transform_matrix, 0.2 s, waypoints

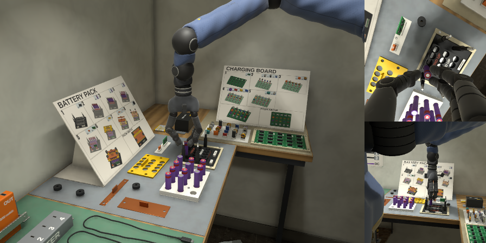R 734 -321 878, -3 -2 -100, -93 -36 4, 18, tips 0 -21 177, 15 20 178, -15 20 178. Base. Camera 459 615 1320, 27 -90 -35, -96 -30 1
matrix: 0.360 -0.932 -0.033 0.734 -0.933 -0.359 -0.016 -0.321 0.003 0.036 -0.999 0.878; gripper: 0.018; thumb: 0.000 -0.021 0.177; index: 0.015 0.020 0.178; middle: -0.015 0.020 0.178
base: 0.000 0.000 0.000

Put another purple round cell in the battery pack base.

matrix: 0.360 -0.932 -0.033 0.734 -0.933 -0.359 -0.016 -0.322 0.003 0.036 -0.999 0.881; thumb: 0.000 -0.020 0.177; index: 0.015 0.019 0.178; middle: -0.015 0.019 0.178
